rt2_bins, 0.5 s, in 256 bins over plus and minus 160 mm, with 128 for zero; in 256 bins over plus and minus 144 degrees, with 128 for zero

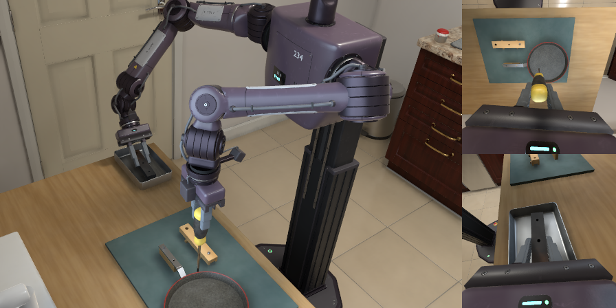R 462 -294 32, 0 73 -68, 100 -1 -1, 29. L 544 262 291, 0 0 -100, 0 100 0, 29. Base. Camera 925 927 1042, -45 -67 -60, -86 51 7

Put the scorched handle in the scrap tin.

0 128 128 122 128 128 128 152 128 128 128 128 128 128 254 128 128 128
